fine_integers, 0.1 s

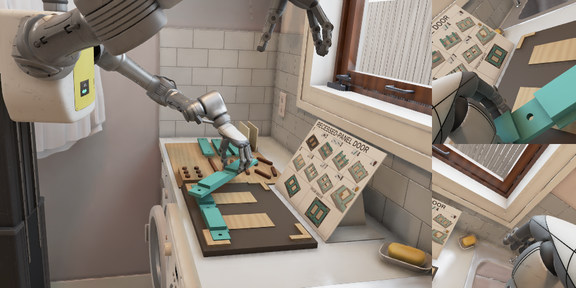R 626 -316 528, 0 0 -100, 99 -11 0, 104, tips 9 -10 133, 25 112 135, 7 113 135, -11 113 131. L 574 130 103, 0 0 -100, -81 58 0, 40, tips 14 -22 134, 25 -78 136, 6 -79 135, -11 -79 131. Base. Camera 423 -1147 560, 7 96 -28, 100 -6 5
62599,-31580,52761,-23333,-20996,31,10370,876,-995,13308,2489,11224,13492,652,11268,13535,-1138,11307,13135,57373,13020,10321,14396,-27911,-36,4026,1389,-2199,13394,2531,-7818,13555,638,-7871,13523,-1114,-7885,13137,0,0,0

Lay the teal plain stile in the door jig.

62608,-31611,52747,-23330,-20995,27,10370,877,-993,13308,2491,11222,13493,654,11266,13535,-1140,11305,13136,59525,10779,10333,16625,-26735,-33,2582,1689,-6498,11794,2234,-5331,12834,631,-6595,13189,-1122,-7269,13026,1,5,2
